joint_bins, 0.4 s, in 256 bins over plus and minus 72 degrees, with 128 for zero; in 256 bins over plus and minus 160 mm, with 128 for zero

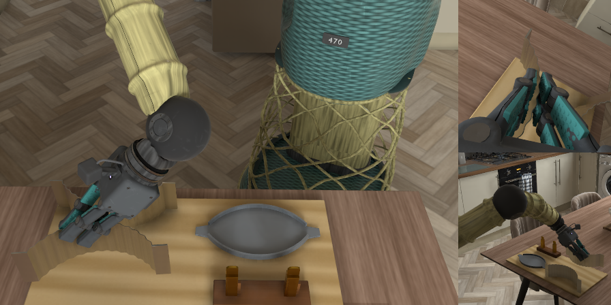R joints 126 23 42 97 80 76 120, 878 -225 117, 43 -55 -72, -79 -61 -1, 7. Torso joints 456. Camera 1210 147 710, -67 -27 -69, -39 92 2

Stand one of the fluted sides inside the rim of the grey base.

128 128 128 128 128 128 128 0 128
